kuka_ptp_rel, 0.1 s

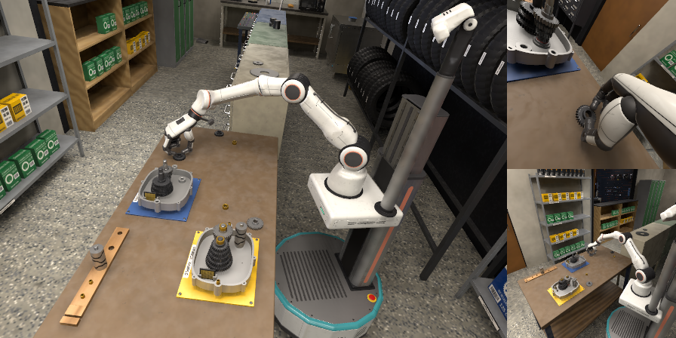R joints 29 48 67 29 51 -85, 783 -265 14, 4 2 -100, 96 29 4, 10, tips 25 43 155, 26 85 158, 9 62 96, -14 58 85, -31 58 77. Torso joints 461. Base. Camera 703 1017 839, -18 -80 -57, -98 15 10

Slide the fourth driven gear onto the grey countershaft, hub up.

PTP_REL {A1 -0.19, A2 -0.67, A3 0.13, A4 -0.52, A5 0.35, A6 0.59}
GRIP(0.0)
